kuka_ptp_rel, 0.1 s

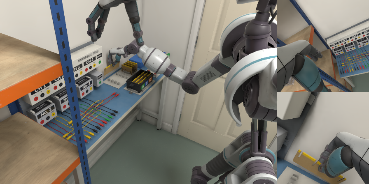R joints 36 27 9 90 17 -59 7, 805 -539 927, 30 -8 -95, 92 -25 31, 0, tips 21 50 153, 30 68 154, 5 67 154. L joints 13 141 36 130 112 -56 65, 495 152 1416, 0 0 -100, -100 0 0, 119, tips 21 14 152, 30 -130 154, 6 -130 154. Torso joints 525. Base. Camera 273 730 1651, 20 -79 -58, -96 -28 4

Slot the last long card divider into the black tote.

R: PTP_REL {A1 -0.69, A2 0.59, A3 0.72, A4 2.55, A5 0.76, A6 -2.54, A7 0.49}
